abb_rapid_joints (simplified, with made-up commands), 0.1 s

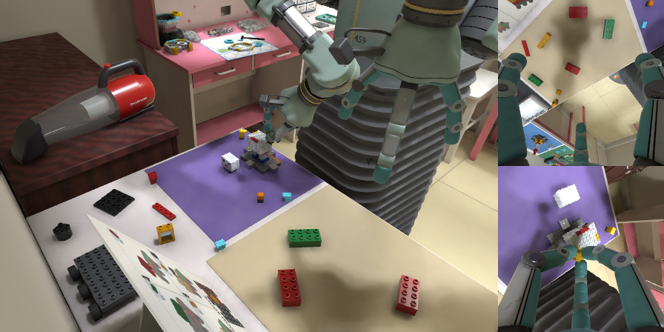R joints 106 -9 -118 106 -116 112 26, 381 -29 112, 15 -55 -82, -73 -63 28, 11, tips 0 -15 147, 9 5 145, -13 7 147. L joints 121 53 -100 96 -116 128 -92, 471 324 321, 0 0 -100, 0 -100 0, 142, tips 0 82 147, 71 -41 147, -71 -41 147. Torso joints 304. Base. Camera 860 542 577, -47 -64 -61, -82 57 2
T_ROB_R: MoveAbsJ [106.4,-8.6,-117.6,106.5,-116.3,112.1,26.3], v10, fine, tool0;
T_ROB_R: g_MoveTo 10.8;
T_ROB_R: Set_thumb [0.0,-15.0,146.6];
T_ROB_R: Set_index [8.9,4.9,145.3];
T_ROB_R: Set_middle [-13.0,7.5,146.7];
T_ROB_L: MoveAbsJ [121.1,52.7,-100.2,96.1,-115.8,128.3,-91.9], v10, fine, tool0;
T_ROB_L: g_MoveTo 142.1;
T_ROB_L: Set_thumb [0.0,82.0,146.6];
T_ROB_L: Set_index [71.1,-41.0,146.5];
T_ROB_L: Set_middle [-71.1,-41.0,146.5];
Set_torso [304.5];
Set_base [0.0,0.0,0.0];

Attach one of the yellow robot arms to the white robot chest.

T_ROB_R: MoveAbsJ [105.5,-8.8,-118.1,106.3,-116.8,111.7,26.8], v40, fine, tool0;
T_ROB_R: g_MoveTo 0.0;
T_ROB_R: Set_thumb [0.0,-12.3,145.7];
T_ROB_R: Set_index [8.4,4.5,145.1];
T_ROB_R: Set_middle [-10.9,4.1,145.1];
T_ROB_L: MoveAbsJ [121.1,52.6,-100.2,96.1,-115.8,128.3,-92.0], v10, fine, tool0;
